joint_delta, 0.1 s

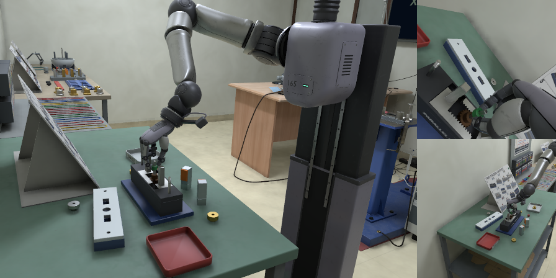R joints 118 42 30 121 38 49 -67, 477 -156 98, 0 0 -100, 99 -15 0, 3, tips 12 28 105, 13 51 105, 5 37 58, -8 34 52. Torso joints 827. Base. Camera 886 547 436, -61 -73 -31, -78 63 5

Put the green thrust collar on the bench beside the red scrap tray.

R555505502524559507463497t502513495i502490497m500500498r500500499
